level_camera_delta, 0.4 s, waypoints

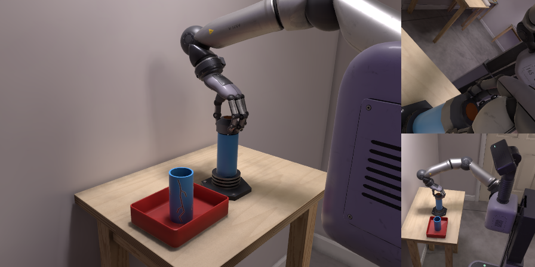R 67 217 736, 0 100 1, 70 0 -71, 47, tips 11 9 104, 18 68 105, 3 69 105, -11 63 103. Base. Camera 380, 0 31 95, 100 -1 0

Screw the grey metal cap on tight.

R502501498500622500485t503518498i499491499m500493499r500498500 B500500500
